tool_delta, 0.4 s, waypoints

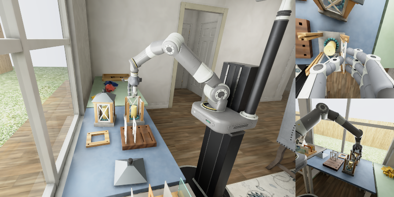R -101 435 1187, -4 99 13, -29 -14 95, 4, tips 0 -14 176, 30 13 178, 0 13 178, -30 13 179. Base. Camera 665, 2 36 93, 100 -6 0

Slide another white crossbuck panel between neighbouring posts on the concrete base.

R510444471492516474520t500490500i500510500m500510500r500510500 B500500500
